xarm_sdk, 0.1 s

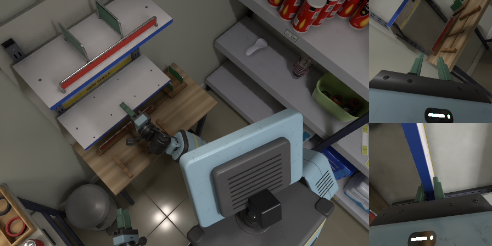R 692 5 327, 100 2 1, -1 0 100, 16. L 411 269 153, 86 -51 -8, -30 -35 -89, 35. Base. Camera 204 229 1417, 23 -30 -92, -69 -72 6
right.set_servo_cartesian([692.4, 4.9, 326.9, 89.5, 0.0, 91.4])
right.set_gripper_position(123)
left.set_servo_cartesian([411.3, 268.8, 153.1, -95.5, -27.0, -118.3])
left.set_gripper_position(267)
base.move(0.0, 0.0, 0.0)

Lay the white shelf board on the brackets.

right.set_servo_cartesian([691.5, 4.5, 326.4, 89.9, 0.1, 91.4])
right.set_gripper_position(277)
left.set_servo_cartesian([411.3, 268.8, 153.5, -95.4, -27.0, -118.4])
base.move(0.1, 0.0, 0.0)
